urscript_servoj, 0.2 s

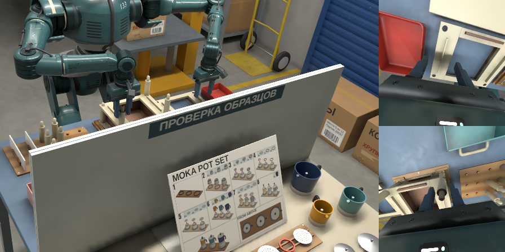R joints 86 32 -86 105 -93 92 -108, 433 -97 149, 0 1 -100, 0 -100 -1, 36. L joints 96 83 -116 122 80 -73 41, 334 363 61, 0 0 -100, 1 -100 0, 64. Torso joints 356. Base. Camera 1571 -776 1067, -61 54 -58, 58 80 14
servoj([1.5017, 0.5635, -1.5070, 1.8256, -1.6184, 1.6040, -1.8865]) # right
rq_move(172) # right
servoj([1.6759, 1.4544, -2.0197, 2.1364, 1.3961, -1.2743, 0.7167]) # left
rq_move(106) # left
set_torso([0.356])
set_base([0.000, 0.000, 0.0000])

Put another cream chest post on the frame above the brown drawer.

servoj([1.5637, 0.5886, -1.4582, 1.8477, -1.5444, 1.6692, -1.8856]) # right
rq_move(179) # right
